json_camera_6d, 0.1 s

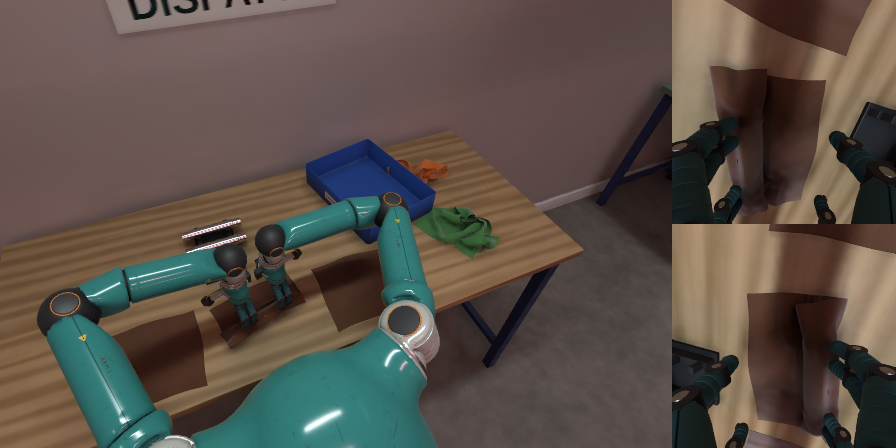R -173 171 1114, -12 57 81, 59 70 -40, 100, tips 0 -59 145, 12 58 147, -12 58 147. L -255 211 1070, -12 57 81, -59 -70 40, 100, tips 0 59 145, 12 -58 146, -12 -58 146. Base. Camera 977, 1 -69 -72
{"right": {"position": [-0.173, 0.171, 1.114], "rotation": [0.797, -0.435, 0.420, 0.593, 0.697, -0.404], "gripper": 0.100, "thumb": [0.000, -0.059, 0.145], "index": [0.012, 0.058, 0.147], "middle": [-0.012, 0.058, 0.147]}, "left": {"position": [-0.255, 0.211, 1.070], "rotation": [-0.796, 0.432, -0.425, -0.594, -0.696, 0.404], "gripper": 0.100, "thumb": [0.000, 0.059, 0.145], "index": [0.012, -0.058, 0.146], "middle": [-0.012, -0.058, 0.146]}, "base": [0.000, 0.000, 0.000]}

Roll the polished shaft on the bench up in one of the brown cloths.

{"right": {"position": [-0.174, 0.169, 1.114], "rotation": [0.797, -0.434, 0.420, 0.592, 0.702, -0.397], "gripper": 0.100, "thumb": [0.000, -0.059, 0.145], "index": [0.012, 0.058, 0.147], "middle": [-0.012, 0.058, 0.147]}, "left": {"position": [-0.257, 0.209, 1.071], "rotation": [-0.795, 0.432, -0.425, -0.594, -0.696, 0.403], "gripper": 0.100, "thumb": [0.000, 0.059, 0.146], "index": [0.012, -0.058, 0.147], "middle": [-0.012, -0.058, 0.147]}, "base": [0.000, 0.000, 0.000]}
